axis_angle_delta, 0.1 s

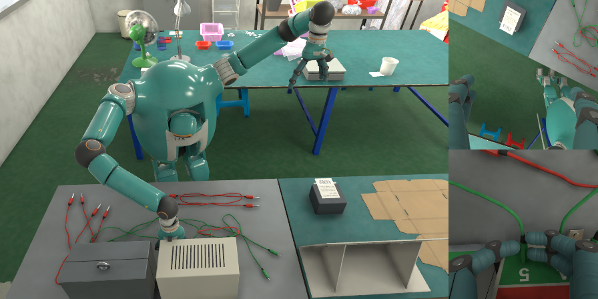R 553 -229 42, 8 -2 -100, 38 92 1, 7, tips 0 -13 129, 12 10 129, -12 12 130. L 398 382 522, 0 0 -100, 0 -100 0, 126, tips 0 75 145, 12 -74 147, -12 -74 147. Base. Camera 1158 -351 1052, -67 35 -65, 45 89 2

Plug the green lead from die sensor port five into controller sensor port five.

right position: 0.0 0.0 1.2; rotation: -0.42 -0.86 -0.30 0.1; gripper: 1.9; thumb: 0.0 -0.6 0.1; index: 0.0 0.7 0.1; middle: 0.0 0.5 0.1
left position: 0.0 0.0 0.0
base: 0.0 0.0 0.0
